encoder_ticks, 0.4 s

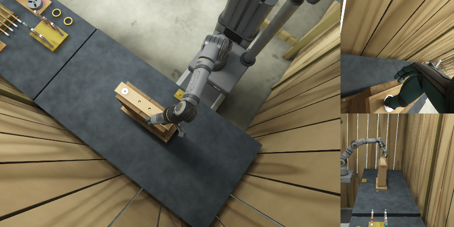R joints 2 26 19 59 -43 82 69, 574 2 334, 0 0 -100, 59 -80 0, 47, tips 10 7 104, 18 67 106, 3 66 106. Torso joints 495. Base. Camera 663 126 1296, -16 -11 -98, -60 80 0
2068,2348,2263,2718,1564,2981,2829,47,10,7,104,18,67,106,3,66,106,495,0,0,2048

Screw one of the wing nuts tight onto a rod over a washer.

2105,2336,2256,2736,1579,2953,2801,33,17,13,105,18,67,106,3,67,105,495,0,0,2048
